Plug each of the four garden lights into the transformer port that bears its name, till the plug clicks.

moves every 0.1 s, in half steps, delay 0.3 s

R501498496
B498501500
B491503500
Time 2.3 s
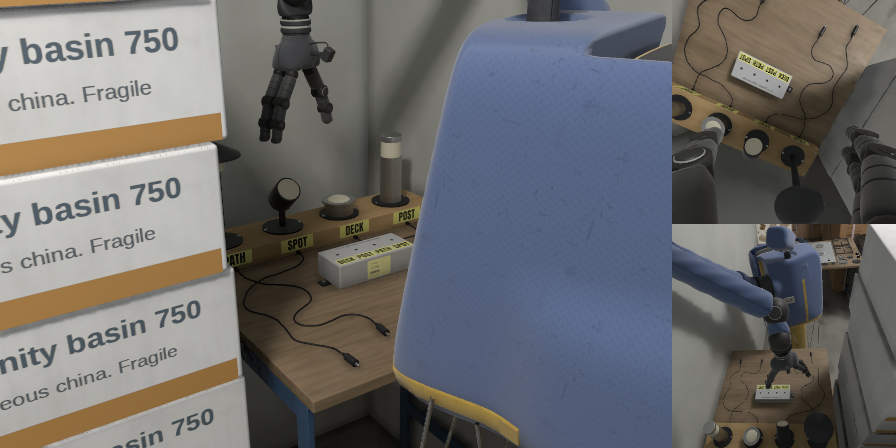C521 R479579607499600500442499419152t500408677i515590678m485590678e582450620

B482507501
B473510501
B465513501
B457516502
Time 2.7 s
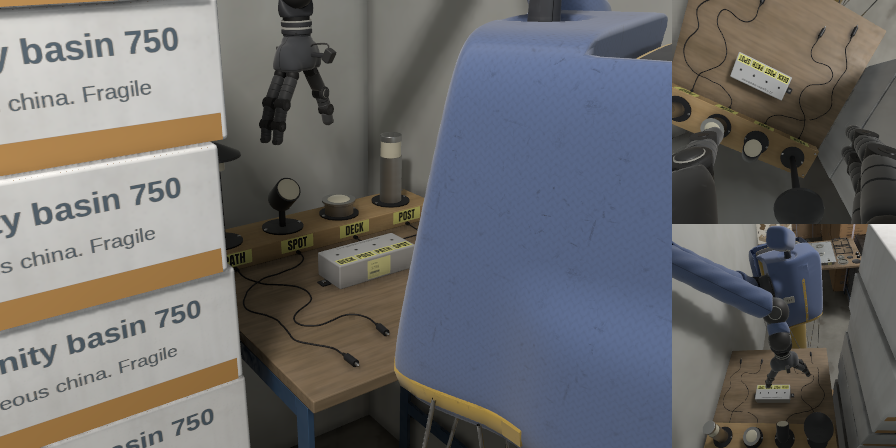C521 R480579605499600499442499419152t500408677i515590678m485590678e585450617

B450519502
B445522502
B440523502
B436524502
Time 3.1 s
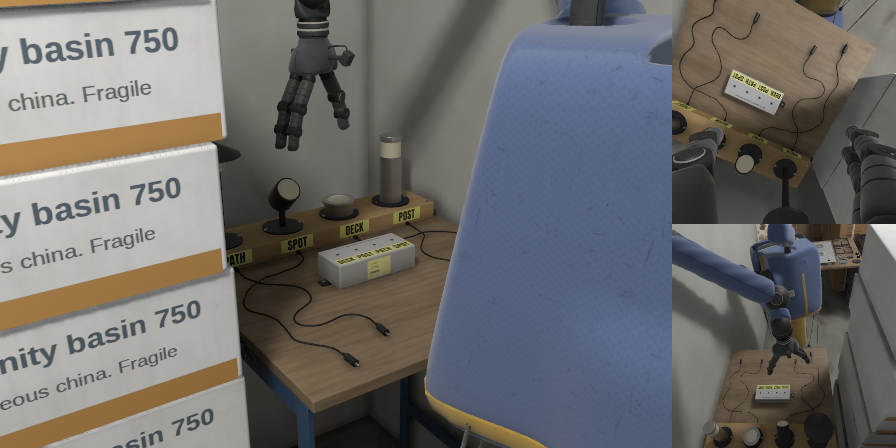C521 R490579588499600499442499418152t500408677i515590678m485590678e595450602

B434525502
B433526502
B434525503
R499498498 B435524503
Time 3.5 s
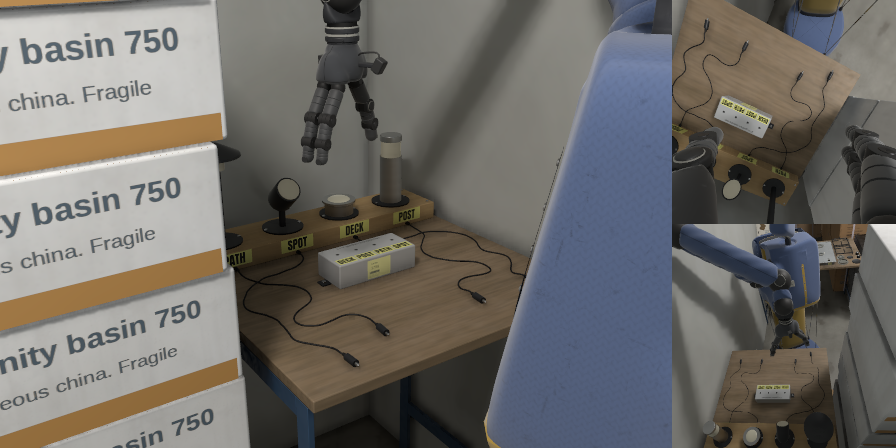C521 R505579564499600499443499418152t500408677i515590678m485590678e609450579

B438524502
B443522502
B449520502
B455517501
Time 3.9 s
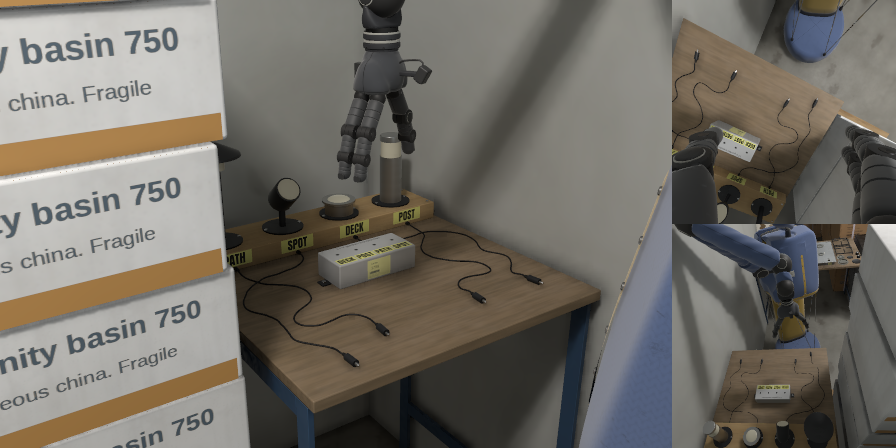C521 R519579542499600499443499418152t500408677i515590678m485590678e620450560

B462514501
B470511501
B479508501
B488505500
